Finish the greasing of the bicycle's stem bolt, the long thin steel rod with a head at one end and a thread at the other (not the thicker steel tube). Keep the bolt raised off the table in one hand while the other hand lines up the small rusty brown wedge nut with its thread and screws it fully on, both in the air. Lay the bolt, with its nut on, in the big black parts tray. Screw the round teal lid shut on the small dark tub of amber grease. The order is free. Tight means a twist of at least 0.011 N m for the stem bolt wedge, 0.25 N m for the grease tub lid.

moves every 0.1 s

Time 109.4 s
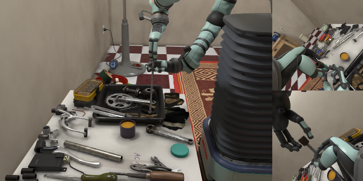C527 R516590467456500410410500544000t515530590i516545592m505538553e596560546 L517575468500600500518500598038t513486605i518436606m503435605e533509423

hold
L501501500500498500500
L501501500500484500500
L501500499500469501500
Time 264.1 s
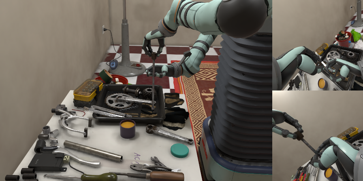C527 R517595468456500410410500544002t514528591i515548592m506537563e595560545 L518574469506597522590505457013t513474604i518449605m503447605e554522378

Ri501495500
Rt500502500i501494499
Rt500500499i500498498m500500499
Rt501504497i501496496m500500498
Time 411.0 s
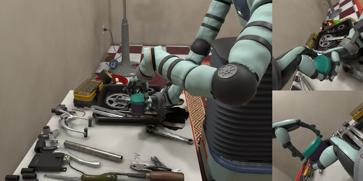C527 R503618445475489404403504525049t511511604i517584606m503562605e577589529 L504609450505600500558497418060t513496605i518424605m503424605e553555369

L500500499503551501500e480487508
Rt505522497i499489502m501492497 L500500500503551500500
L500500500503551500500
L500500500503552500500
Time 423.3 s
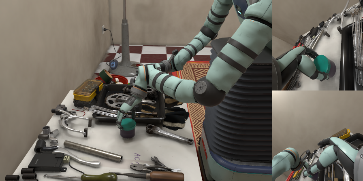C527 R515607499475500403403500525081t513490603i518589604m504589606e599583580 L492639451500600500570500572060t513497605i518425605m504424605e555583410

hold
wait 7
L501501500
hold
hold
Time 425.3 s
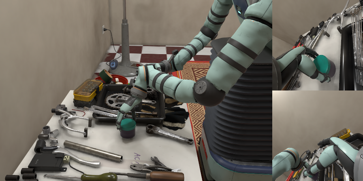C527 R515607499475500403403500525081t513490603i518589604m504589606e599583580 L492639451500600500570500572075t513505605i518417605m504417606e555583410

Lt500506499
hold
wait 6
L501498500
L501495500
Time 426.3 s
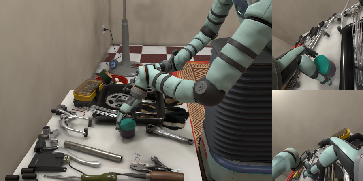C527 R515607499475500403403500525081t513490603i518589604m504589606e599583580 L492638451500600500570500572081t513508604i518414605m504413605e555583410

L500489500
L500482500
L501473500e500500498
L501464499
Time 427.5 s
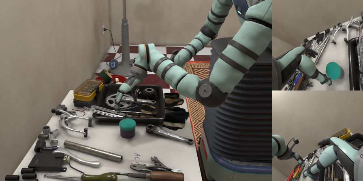C527 R515607499475500403403500525081t513490603i518589604m504589606e599583580 L492618451500600500570500572081t513508604i518414605m504413605e557584411

hold
hold
hold
hold
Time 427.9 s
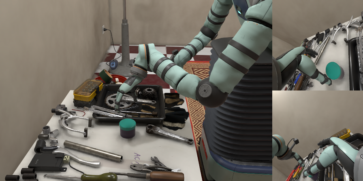C527 R515607499475500403403500525081t513490603i518589604m504589606e599583580 L492618451500600500570500572081t513508604i518414605m504413605e557584411

hold
hold
hold
hold
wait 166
done
